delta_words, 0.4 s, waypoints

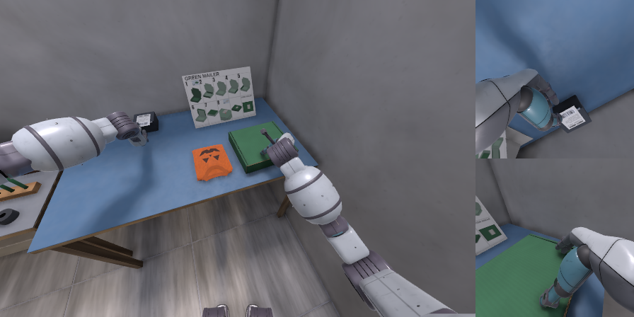R 179 572 559, -27 83 50, 82 -8 57, 119, tips 22 -10 152, 29 129 154, 6 130 154. L -523 543 657, -31 21 93, -7 -98 20, 24, tips 22 -36 153, 30 -80 155, 6 -81 154. Base. Head 0 50. Camera 1456, 0 77 64, 100 0 0

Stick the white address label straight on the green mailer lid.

R left 1 down 2 tipaway 0 close 2t498501500i500499500m500499500 L left 5 down 18 away 12 tipaway 2 cw 1 tipleft 1 close 1t500500500i500501499m500500501
